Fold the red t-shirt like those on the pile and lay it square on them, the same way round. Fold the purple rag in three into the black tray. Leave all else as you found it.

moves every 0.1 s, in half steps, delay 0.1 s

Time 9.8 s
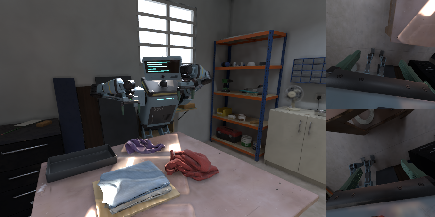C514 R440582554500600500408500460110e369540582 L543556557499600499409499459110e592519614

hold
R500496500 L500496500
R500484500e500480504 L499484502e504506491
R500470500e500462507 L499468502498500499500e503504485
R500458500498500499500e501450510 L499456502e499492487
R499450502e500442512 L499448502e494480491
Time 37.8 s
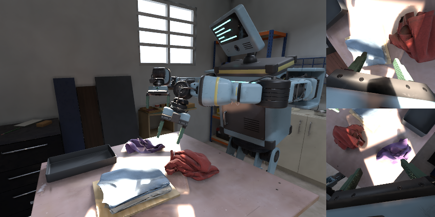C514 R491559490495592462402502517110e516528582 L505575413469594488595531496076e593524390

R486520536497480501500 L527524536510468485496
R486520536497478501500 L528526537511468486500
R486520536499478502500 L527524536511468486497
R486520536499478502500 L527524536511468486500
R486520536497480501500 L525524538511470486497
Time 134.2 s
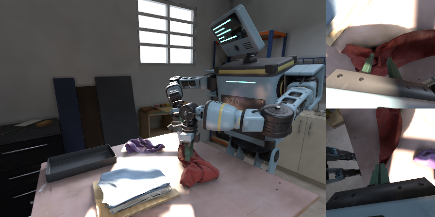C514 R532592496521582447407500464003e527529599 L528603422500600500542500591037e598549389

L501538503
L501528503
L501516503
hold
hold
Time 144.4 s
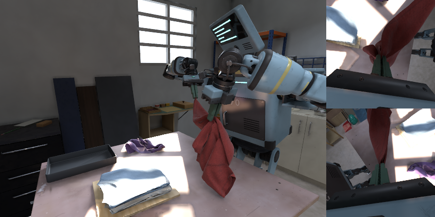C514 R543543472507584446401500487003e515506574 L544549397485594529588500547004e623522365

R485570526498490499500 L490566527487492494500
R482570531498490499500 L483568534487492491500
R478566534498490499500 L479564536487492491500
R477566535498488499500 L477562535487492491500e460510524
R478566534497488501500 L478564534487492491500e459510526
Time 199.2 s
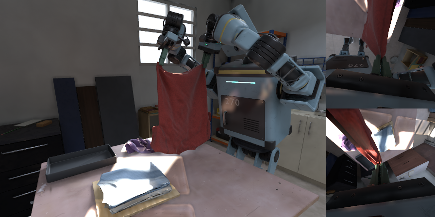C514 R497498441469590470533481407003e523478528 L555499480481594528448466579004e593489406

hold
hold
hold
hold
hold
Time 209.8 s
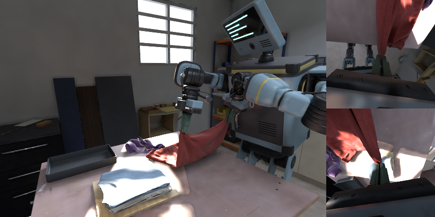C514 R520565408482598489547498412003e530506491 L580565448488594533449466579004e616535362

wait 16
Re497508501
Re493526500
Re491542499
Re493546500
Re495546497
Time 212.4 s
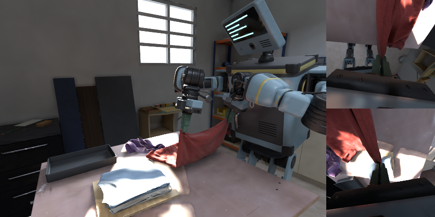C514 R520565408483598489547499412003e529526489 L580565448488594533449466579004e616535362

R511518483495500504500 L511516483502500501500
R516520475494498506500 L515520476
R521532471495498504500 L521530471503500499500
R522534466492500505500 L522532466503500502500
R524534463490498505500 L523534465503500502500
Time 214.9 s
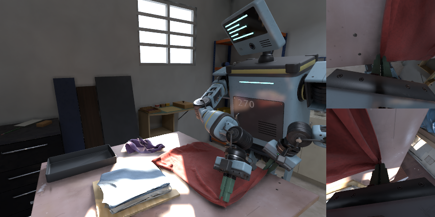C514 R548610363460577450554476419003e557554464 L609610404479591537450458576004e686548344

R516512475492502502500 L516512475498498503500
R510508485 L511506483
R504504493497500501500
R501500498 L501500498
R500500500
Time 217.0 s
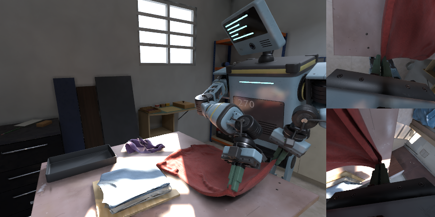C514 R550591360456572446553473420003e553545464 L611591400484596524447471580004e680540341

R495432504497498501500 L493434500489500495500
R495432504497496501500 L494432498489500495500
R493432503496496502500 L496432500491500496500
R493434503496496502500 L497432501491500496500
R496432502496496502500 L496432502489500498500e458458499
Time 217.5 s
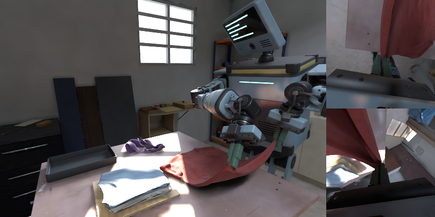C514 R549574361456570443555471422003e549538465 L609574400487598515446480582004e671534340

R493432503496496502500 L494434501488500497500
R492432505496496502500 L496434500489500495500
R492432505497496501500 L496432500491500496500
R495430504497496501500 L493432500489500498500
R495432504496496502500 L494432501489500498500e465446510
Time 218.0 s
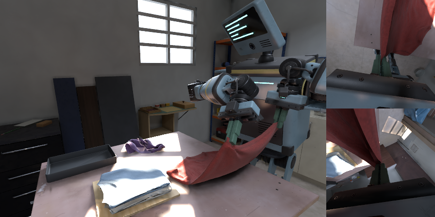C514 R547555362457567439558469425003e546529467 L608555400490599506446490583004e660523340

R493432503496496502500 L496432500488498497500e478428512
R494432501494496501500 L497434498488500497500e490418515
R497432498494496501500 L496432495489500498500e504418517
R499436490491494499500 L500436486491500499500e519428515
R504432483487492499500 L504436479493502500500e533438512
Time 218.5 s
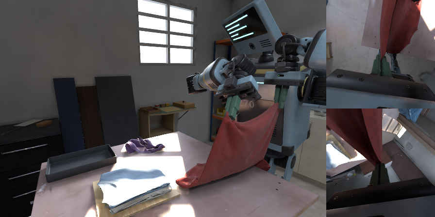C514 R545536362459564435562467428003e544520468 L607536400493600495445500584004e655504344

R506438480486492496500 L506438476494504501500e531454511
R505432477485494497500 L505434474493504503500e533452515
R504436479485494497500 L505434474492502502500e534448517
R503434481483492496500 L505434474492502502500e535448520
R503436481483492496500e504488505 L505436474493504500500e530458520
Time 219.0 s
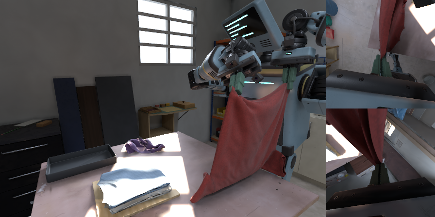C514 R547518357465556425565457438003e546514467 L609518394491599489447504585004e664489348

R504434479483494496500e510474492 L505436474493504500500e521468516
R500456471489494495500 L503452466493504500500
R499450464485492497500 L502456456490504501500e516486508
R495476456486492496500 L503476444489506495500e522488507
R492494457488494497500 L500494445487508494500e516498501
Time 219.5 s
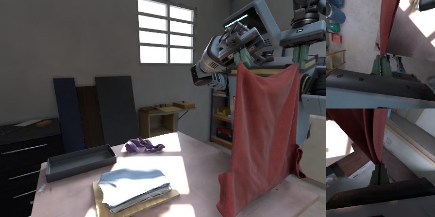C514 R547502348474545415567445450003e552509464 L610503383490598482451511587004e671481352

R488512482496498500500 L491512473491506496500
R480532513506502499500 L483530508
R473540538510506499500 L477540535
R472542546512508500500 L475542546
R474544548513508499500 L476544549
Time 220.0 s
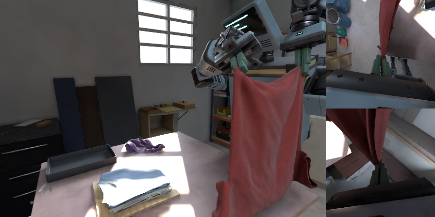C514 R542508349473547416566445449003e547513467 L606509383492597477454517587004e667481352

R478546545514508500500 L478546545
R476550544514506500500 L478548545501500498500
R476548544513504499500 L479548544500500496500e455492514
R476550544514504497500 L478548545502500494500e457490515
R476548544514504497500 L478546545503500495500
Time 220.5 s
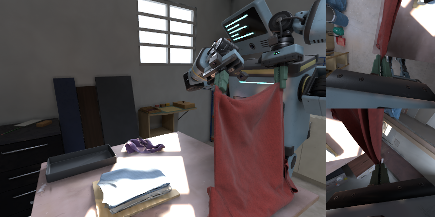C514 R536521362469557424562452439003e539518475 L600522395495597477455518587004e655479355

R477550542516504498500 L479548544503500495500
R477550542516504498500 L480548542502498497500
R477548542513504499500 L479548544502498497500
R477548542513504499500 L479546544503500495500
R476548544514504497500 L478548545503500495500
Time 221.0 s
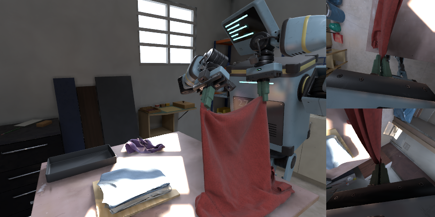C514 R530533373468566432559458431003e534523481 L594534406499598479454518587004e644480358

R476550544514504497500 L479548544503500495500
R479550544513504499500 L479548544503500495500
R479548544513504499500 L479548544502498497500
R476548544516504498500 L478548545502498497500e449510531
R476548544516504498500 L479548544503500495500e452510533
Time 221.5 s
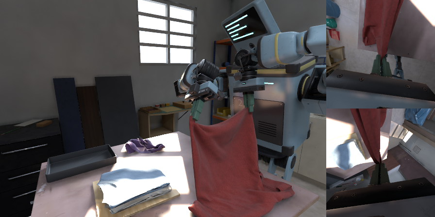C514 R523548386466575443556467424003e528529490 L588548419504598482454518587004e626484367

R477550542514504497500 L479548544503500495500e452518531
R477546542511504498500 L477546542502500497500
R478550545510504495500 L479550544504500498500
R479546544509502494500 L479548544507500500500
R477550542507500493500 L479548544510500499500
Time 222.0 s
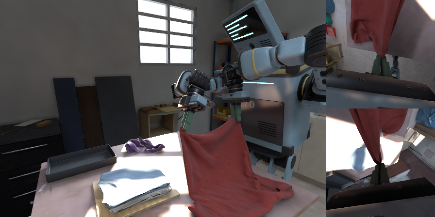C514 R518560397467582453552474419003e525533497 L582560430508599485455517588004e615489374

R477550542505500492500 L479548544510500499500
R477550542505500489500 L478550545509500501500
R477548542505500489500 L478550545510500499500
R476548544504500491500 L479548544512500500500
R477550542504500491500 L479548544511500502500
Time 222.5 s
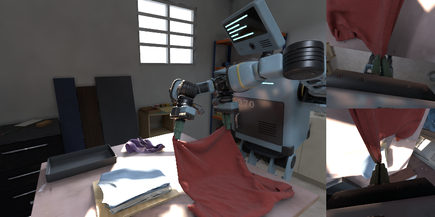C514 R511574409474587457550474417003e523540508 L576574442509599494455509589004e605499380

R477550542504500491500 L479548544509500501500e475534527
R476548544505500489500 L479548544510500499500e476534530
R476548544504500491500 L478548545512500500500
R479552544504502491500 L478550545512500500500
R477548542504502491500 L477548542509500501500
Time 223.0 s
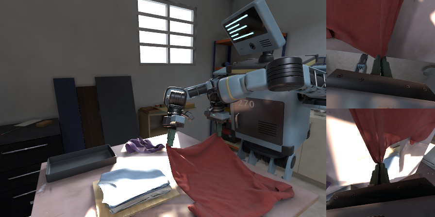C514 R505587421483590461548473416003e523546519 L570587455509600504454501589004e598510387

R477546542504500491500 L477546542509500501500
R477548542504500491500 L479548544512500500500
R477548542505500489500 L478548545512500500500
R476544544502498489500e501508532 L478544545511500502500
R478542545497498491500 L478540548511500502500
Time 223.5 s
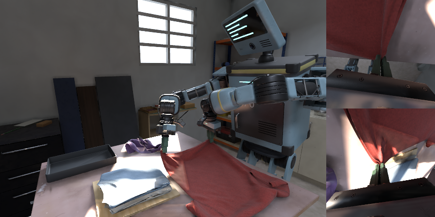C514 R499602434492593465544471415003e523551529 L563602468509599514454491589004e593525397

R479538544495500490500 L479538544511500502500
R479530539495498492500 L479532539511500502500
R483526530497498493500 L485526531509500501500
R489520521499500494500 L489518524
R495510511 L494510513503500502500
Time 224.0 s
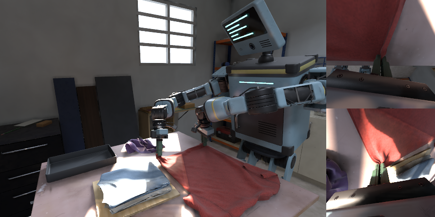C514 R493611445500592461543465417003e525554536 L558611478508597522454484587004e591534404

R498504503498500499500
hold
R500500500
hold
hold
R499506502 L498506503
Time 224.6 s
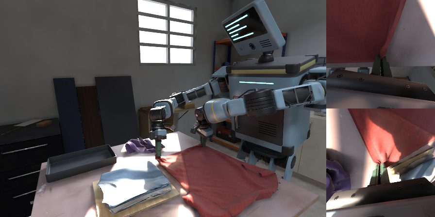C514 R493612446501592460542464417003e525554537 L557612479507597523455482587004e591535404

R497512505500500500509 L497512505500500500510
R498512503 L500510504500500500508
hold
hold
hold
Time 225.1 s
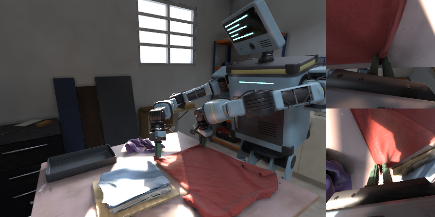C514 R493614446501592460542464417012e525555537 L557613480507597523454482587012e591536405

hold
R500498500500500500512 L500502500500500500512
hold
hold
hold
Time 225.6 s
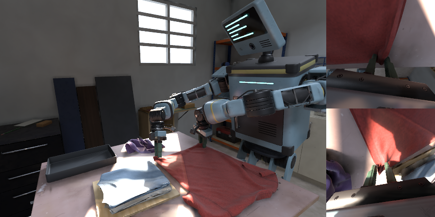C514 R493614446501592460542464417024e525555537 L557613480507597523455482587024e591536405

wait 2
R499498502 L500502500
R495488508 L496490507500500500503
R489474517500500500504 L490474512500500500506
R488462518501508498500 L489450510
R492458516503518495503 L492434502500500500504
R494454513504526493500 L495422490
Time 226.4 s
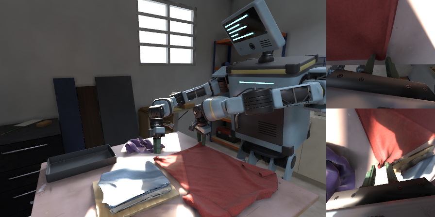C514 R491607450500592461538464415031e524552540 L555605482507597523455482587034e590531406

R497454512505530492503 L498416477e504448476
R498452511507532490500 L506424458497504501500
R497452512507534490500 L510438440494506501504
R497460515507532490500 L516452427492508502500
R496464517505532489504 L519458419491510503500
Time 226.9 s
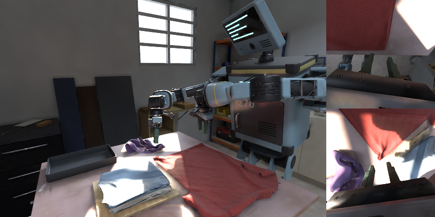C514 R490595453497594466509467406034e523546541 L556586471506598520458484589038e594518394

R495472523505532489500 L519460415491510503500e530460439
R494478527505532489500 L518460414491510503503e535460439
R494482527506530487500 L518460417491508503500e537464443
R493482526504530486503 L518458417491508503500e540468445
R493480526503532488500 L518458417491510503500e544468447
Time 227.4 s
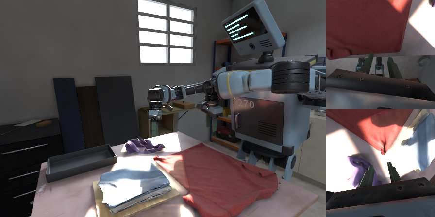C514 R488588460498596472477472407041e523543544 L562574448503599511466491594041e604508377

R494480527505532489500 L519458415492510502503e544472450
R494482527506530487500e499484509 L518460417490510501500e548474452
R494482527506532487503 L517460415491510503500e551474454
R493478526505532489500 L514460416492510505500
R494482527506530487500 L510466414494510501503
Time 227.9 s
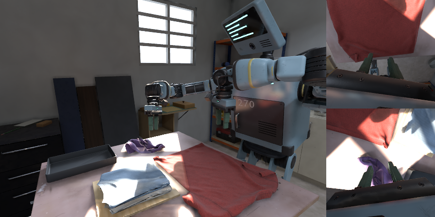C514 R486582466501597476449480416044e523539546 L566564427501600503475497597044e615502366

R494482527504530486500 L503470411496510500500
R494482524503532488504 L497474410498512499500
R493480526505532489500 L497476410500512500500
R495480526506530487500 L497476412500512500503
R496480524505528489500 L497478417500510500500e535496480
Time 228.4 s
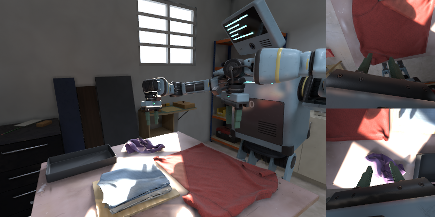C514 R485577474506598480423491437048e523537549 L568555400500600501486499599050e631502354

R496484521504526491500 L496482426500510500500
R495488518504522491500 L496484440498508499500
R497490512503516492503 L497488457498506499500
R498496506 L498494477
hold
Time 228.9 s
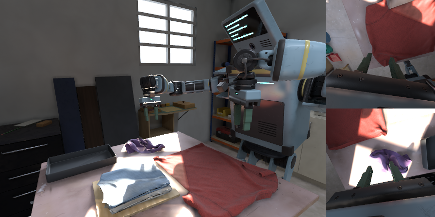C514 R484573479510598482411500454051e523535550 L567550383500600500494500600050e636502351

hold
hold
R500500500 L500500500
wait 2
R500504493502500501500 L493510496499506502500
R504512483502500501497 L482522491498514503500
